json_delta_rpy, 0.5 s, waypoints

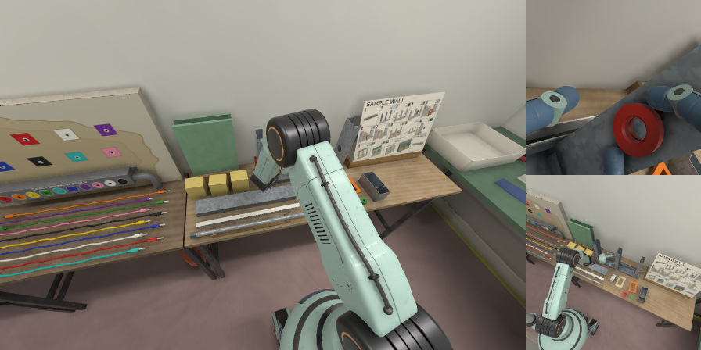R 638 -79 148, 65 -73 -23, -68 -69 25, 63, tips 0 -39 147, 34 19 147, -34 20 147. Base. Head -12 50. Camera 45 194 759, 63 -13 -77, -21 -98 0

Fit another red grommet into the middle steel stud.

{"arm": {"position": {"x": 0.6, "y": 2.5, "z": -0.1}, "grip": 0.45, "thumb": {"thumb_x": 0.0, "thumb_y": -0.5, "thumb_z": 0.0}, "index": {"index_x": 0.9, "index_y": 0.2, "index_z": 0.1}, "middle": {"middle_x": -1.7, "middle_y": 1.3, "middle_z": 0.2}}, "base": {"forward": 0.1, "left": 0.0, "turn_left": 0.0}, "head": {"pan": 0.6, "tilt": 0.0}}
